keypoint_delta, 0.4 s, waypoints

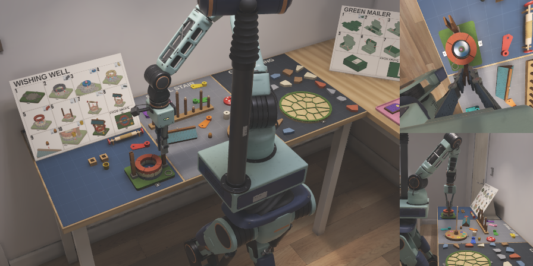R -129 1054 1256, 1 100 0, -48 0 88, 13. Base. Camera 1957, 0 62 78, 100 0 0

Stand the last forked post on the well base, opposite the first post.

R501510500492500511504499489 B500500500
